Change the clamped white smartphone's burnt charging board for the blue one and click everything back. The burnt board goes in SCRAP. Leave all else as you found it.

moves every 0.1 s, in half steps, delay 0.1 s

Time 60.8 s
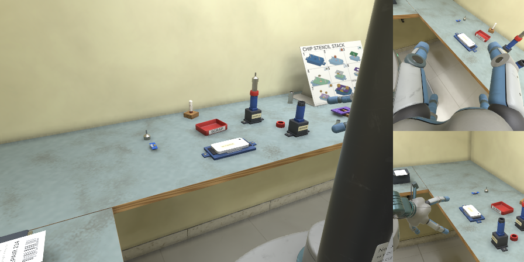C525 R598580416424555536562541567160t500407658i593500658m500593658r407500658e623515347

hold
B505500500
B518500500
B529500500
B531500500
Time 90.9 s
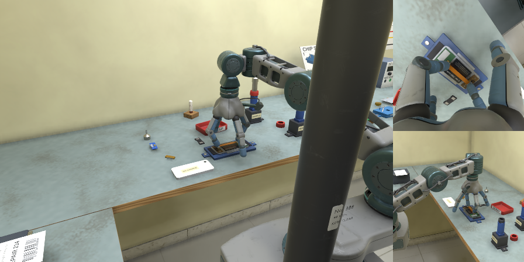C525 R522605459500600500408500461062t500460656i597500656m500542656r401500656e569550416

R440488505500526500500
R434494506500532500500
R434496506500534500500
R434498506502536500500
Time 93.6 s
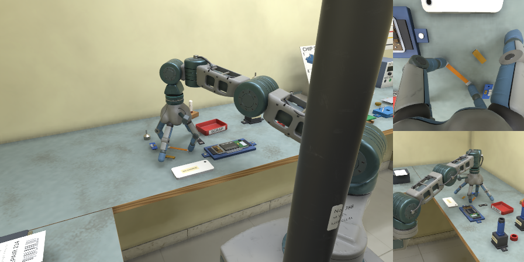C525 R479612463500600500407500537081t500449657i621500641m500549658r381500643e538557425

R502486500500502500500t500511500m500488500
R506470499500504500500t500512500m500488500r499500499
R520462496500512500500t500513500m500487500
R533466490500522500500t500513500m500489500
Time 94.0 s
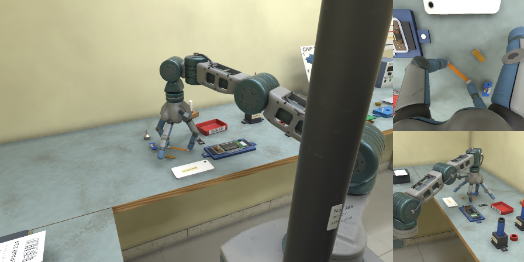C525 R480609463500600500408500538067t500456658i624500638m500542658r376500639e538553425

R545474488502530500500t500508498i500500501m500488497
R549484488502536498500t500522490i498500502m500467484r503500503
R551492488502538498500t500508497i499500501m500490496r501500500
R551496488500538498500t500515494i495500505m500480490r503500502
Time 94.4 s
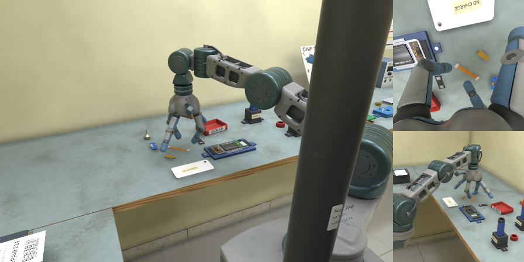C525 R488603461501600502417500556036t500470655i624500638m500526655r377500639e545550420

R553498487500536498500t500491506i502500499m500516508r498500498
R553500487502536498500
R553502485502538498500t500489505
R553502485500536498500
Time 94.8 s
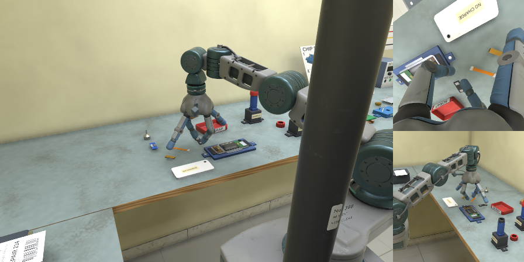C525 R500603458502600502436500577030t500473656i623500639m500523654r377500639e553552414

R553506487500532498500
R549508488500528498500
R537516491500518498500
R524522495500508500500
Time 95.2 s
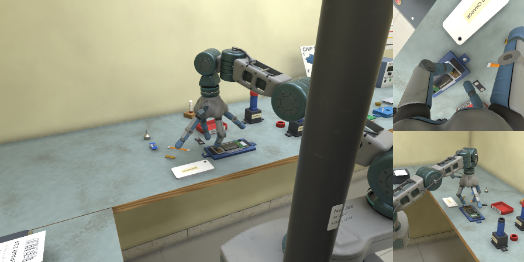C525 R511604455504600502457500590042t500469657i624500638m500530657r376500638e560554408

R510520499
R504512500
R500508500
hold
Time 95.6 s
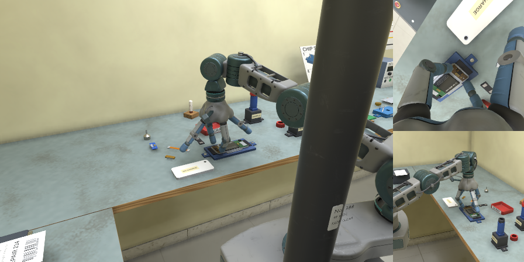C525 R514608455504600502460499592042t500469657i624500638m500530657r376500638e562557406

hold
R498500500t500505500m500495500
R498502498498502498500
R500504498t500505500m500495500
